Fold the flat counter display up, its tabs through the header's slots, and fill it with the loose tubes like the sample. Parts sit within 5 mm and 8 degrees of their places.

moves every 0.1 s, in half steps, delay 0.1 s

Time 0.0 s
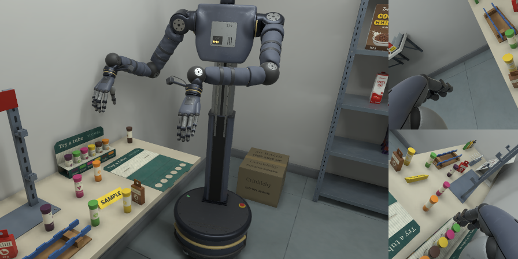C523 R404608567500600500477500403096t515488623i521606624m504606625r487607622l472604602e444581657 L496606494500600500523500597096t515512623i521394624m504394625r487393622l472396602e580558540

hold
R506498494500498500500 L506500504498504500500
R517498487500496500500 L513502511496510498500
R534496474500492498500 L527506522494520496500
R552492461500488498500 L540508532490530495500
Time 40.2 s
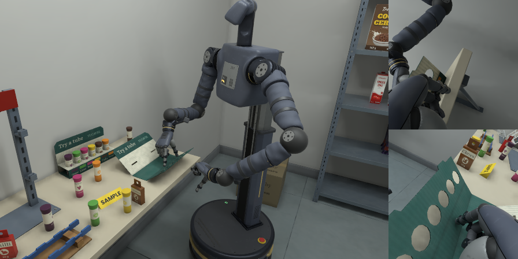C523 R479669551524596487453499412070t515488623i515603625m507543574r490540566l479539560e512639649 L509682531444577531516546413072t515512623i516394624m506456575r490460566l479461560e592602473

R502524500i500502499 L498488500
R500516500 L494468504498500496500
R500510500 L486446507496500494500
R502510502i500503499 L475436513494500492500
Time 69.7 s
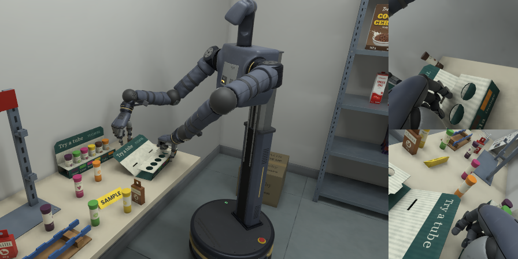C523 R421651564508600498464501407033t515513625i515580625m507543575r490540566l479539559e475618647 L472664558475596512554524419057t515502624i515405626m506456574r491459566l479461560e528571482

R508538502498500500500 L496500496500512500500i500500499
R522506495496500492500 L498500496500510500500
R533480490495500486500 L498500498
R541470484491500479500
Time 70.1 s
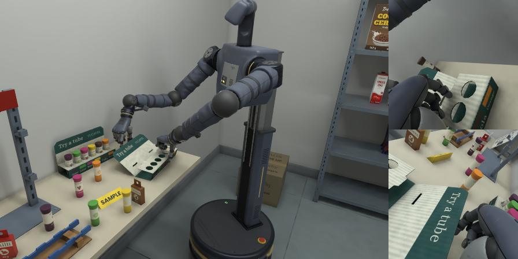C523 R424656564511599496464500407033t515513625i515580625m507543575r490540566l479539559e477620647 L471663558476596515547525415057t515503624i515404625m506456574r491459566l479461560e530573481

R549480483491500477500
R553498481493500480500
R555518479497500488500i500501501 Li500500501
R553530479500500498500
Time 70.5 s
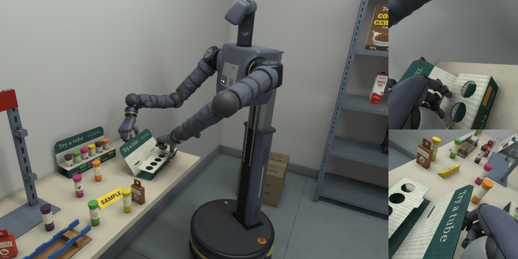C523 R435654560526596490464500407034t515513625i515580625m507543575r490540566l479539559e479622647 L471664558476596515547525415057t516503624i515404625m506456574r491459566l479461560e530573480

R549538481502500506500
R541538484504500508500 Li500501500
R535534488504500506500
R527530489502500506500
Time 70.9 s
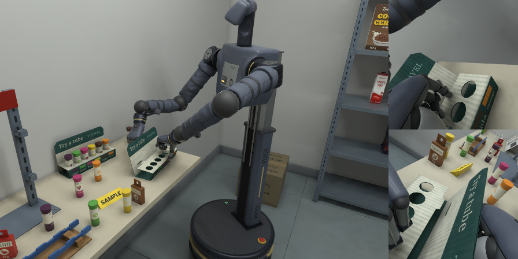C523 R445662556522597492464500407034t515513625i515581626m507543575r490540566l479539559e485627647 L471664558476596515547525415057t515503624i515404625m506456574r491459566l479461560e530573480

R523526489i500499499
R521520491502500504500
R518516493
R516512495
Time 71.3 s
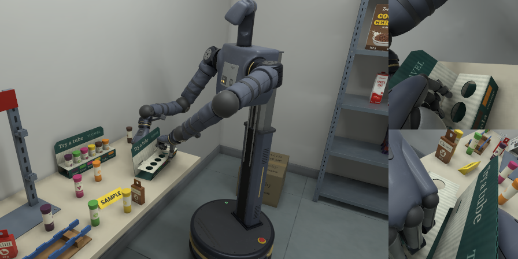C523 R450667554519598493464500407034t515513625i515580625m507543575r490540566l479539559e489630647 L471664558476596515547525415058t515503624i515404625m506456574r491459566l479461560e530573480

R514508495
R512506495t501501499 Lt499499500
R510506497
L498502500
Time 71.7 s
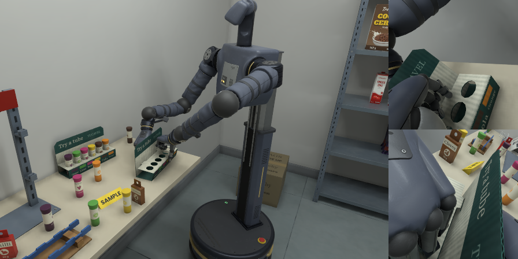C523 R452668553519598493464500407033t514513624i515580625m507543575r490540566l479539559e491631646 L471664558476596514547524415058t516503624i515404625m506456574r491459566l479461560e530573480

R504502498t502500500
R506502498 L500504500t498498501
Ri501500501 L500504500
R508502496t503500501 L500504500
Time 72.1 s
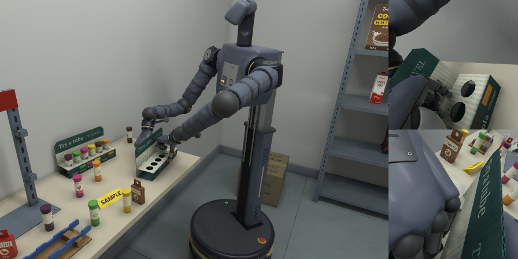C523 R453669552519598493464500407033t514514624i515580625m507543575r490540566l479539559e492631646 L471664558476596514547524415059t516504624i515404625m506456574r491459566l479461560e530573481

R510502497 Lt498497500
R510502497 L498500500t498498500i500502500
R508502498500500500500 Lt499494501i500506501m500500499r499500499l500500499
R502502498 Lt499490501i500509501m500500497r499500497l500500497
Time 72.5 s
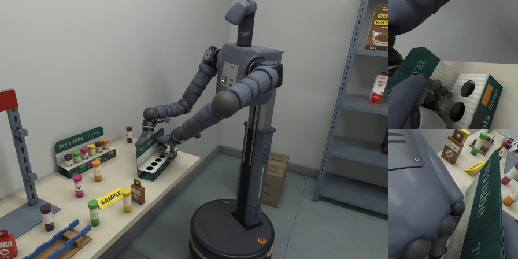C523 R454669552519598493464500407033t514514624i515580626m507543575r490540566l479539559e492631646 L471664557476596514547524415060t516505624i515405625m506456574r491459566l479461560e530573481

R492502504t504499500 Lt499492501i501507501
R479502509 Lt499493501i501505501m500500497r500500497l500500497
R471502510i500500499 Lt498496501i500502501m500500497r500500497
R473500511t501500500 L500502502i500502500m500500497r500499498l500499498
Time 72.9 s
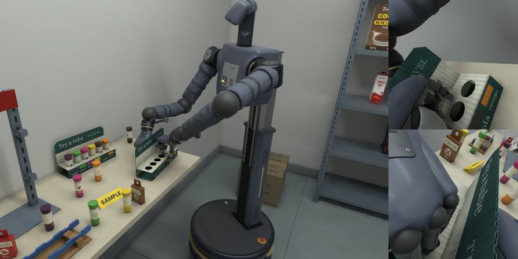C523 R452669553519598493464500407034t517513624i515580626m507543575r490540566l479539559e491631647 L471664557476596515547525415055t516502625i515408626m506456571r490460562l479460556e530574481

R482498507t498500500 Lt499499500i500502500
Lt500495500i501505500l501500500
Rt498500500 Lt500494500i501506500m500500499r500499499l501500499
Lt500496500i501504500m500500498
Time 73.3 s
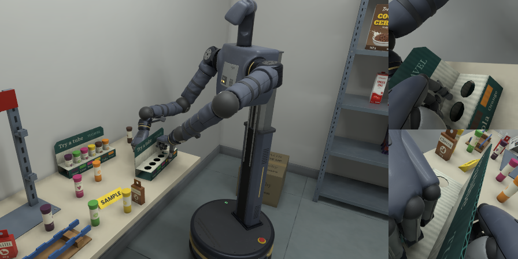C523 R448669554519598493464500407034t516513624i515580625m507543575r490540566l479539559e490630647 L471664558476596515547525415053t516500625i515408626m506456568r490459561l479460555e530574481

Lm500500499r500500499
R498496502 L502496500t499499500i500502500m500500501r500500501l500500501
R496486504 L506488498498502498500t499500500i500501500m500500502r500501502l500501502
R492466504500500502500 L508466496496502494500t500501500i500496500m500500503
R490440503502500506500 L514440497493500488500t500503500i500494500m500500506r500501505l500501504
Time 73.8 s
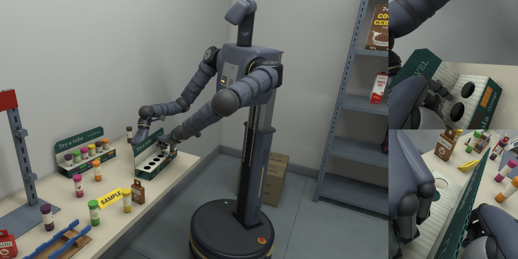C523 R448667555519598493464500407034t516513624i515580625m507543575r490540566l479539559e489629647 L472662557477596514547523415051t515499625i515410625m506456569r490459561l479460555e530572480

R490420505504500508500e480486495 L514436495489500485500l500501504
R490408505504500508500 L510448497491500485500r500500502l501501502
R492414504504500508500 L508468496495500490500r500500501l501500501
R494434502504500508500 L504488498496500494500
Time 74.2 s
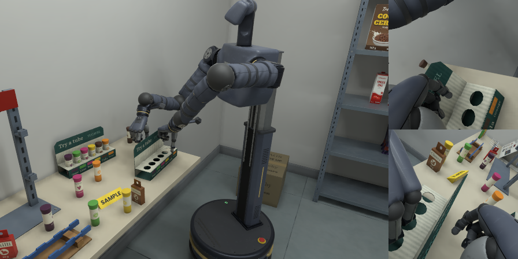C523 R445649556512599495464499407034t516513624i515580625m507543575r490540566l479539559e485626647 L475650556487599508549513414057t515502625i515404625m506456574r490460565l479462559e525551484

R496460500 L500498498
R498484500502500502500 L498500500500500500500
hold
hold
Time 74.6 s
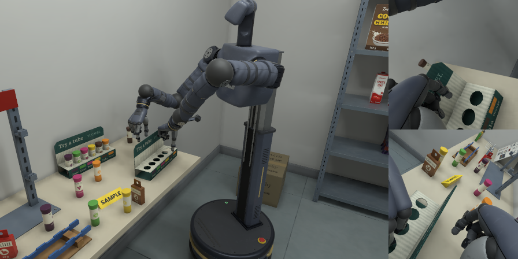C523 R444641556509600496464500407034t516513624i515580625m507543575r490540566l479539559e481624646 L475649556488599507549512414057t515502625i515404625m506456574r490460566l479461559e524547486

hold
R500500500
hold
L502498502
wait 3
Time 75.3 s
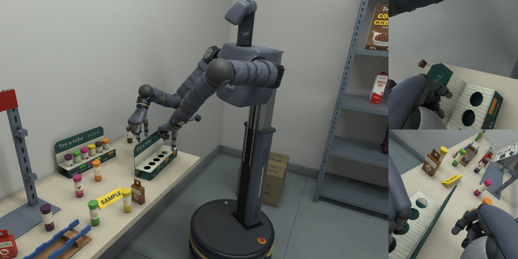C523 R444641556509600496464500407034t516513624i515580625m507543575r490540566l479539559e481624646 L476649556488599507549512414057t515502625i515404625m506456574r490460566l479461559e524547486

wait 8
Le504508494
Le504508494
Le504510492
Le504510492
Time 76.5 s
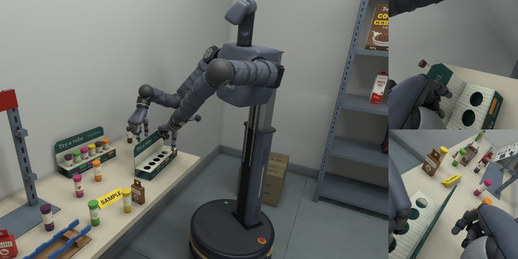C523 R444641556509600496464500407034t516513624i515580625m507543575r490540566l479539559e481624646 L475649556488599507549512414057t515502625i515404625m506456574r490460566l479461559e524547486

Le506512492
Le507514490
Le509516488
Le511520485
Le515526481
Le522536473
Le534558460
L500500502e551588445
Le513522483
Le507514490
L500500500e507512490
Le507512490
Le507512490
Le507512490
Le507512490
Le507512490
Le507512490
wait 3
Lt500501500i501499500m500500501
Lt500503500i503496500m499499514
Lt500506499i506493499m499487534
Lt500508498i506493499m499457546
Lt500507498i506494499m501447534
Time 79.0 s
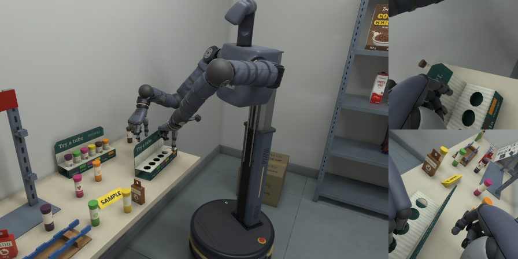C523 R444641556509600496464500407034t516513624i515580625m507543575r490540566l479539559e481624646 L475649556488599507549512414067t515506624i519399625m505451601r490460566l479461559e524547486

Lm501454514
Lt500502500m501476502
Lm501489500
hold
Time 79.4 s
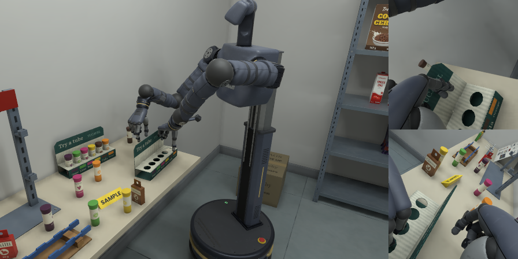C523 R444641556509600496464500407034t516513624i515580625m507543575r490540566l479539559e481624646 L475649556488599507549512414096t515513623i524394624m506397625r490460566l479461559e524547486

Lm500498500
Li500502501m500501500
R504502508 L500498496500506500500t500491501i500512501m500509500
R507506520 L503492488500512500500t500488501i500514501m500512500
R512512541500502500500 L505484474500524498500t500487501i500512500m500512500
